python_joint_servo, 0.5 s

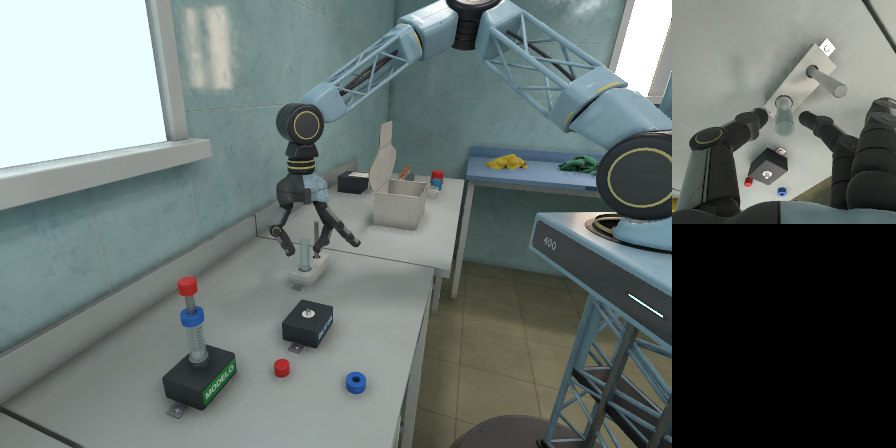R joints 66 53 62 108 -57 58 -170, 642 -238 92, -2 1 -100, -98 -21 1, 42, tips 0 -34 176, 30 117 164, 0 31 178, -30 118 163. Torso joints 498. Camera 620 523 440, -6 -93 -36, -100 6 1
arm.servo_j([1.151, 0.933, 1.083, 1.884, -0.991, 1.012, -2.967])
arm.gripper.move(0.042)
arm.move_thumb(0.000, -0.034, 0.176)
arm.move_index(0.030, 0.117, 0.164)
arm.move_middle(0.000, 0.031, 0.178)
arm.move_ring(-0.030, 0.118, 0.163)
torso.move(0.498)

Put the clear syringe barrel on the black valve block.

arm.servo_j([1.153, 0.943, 1.088, 1.886, -1.006, 1.012, -2.955])
arm.move_index(0.030, 0.122, 0.159)
arm.move_ring(-0.030, 0.125, 0.156)
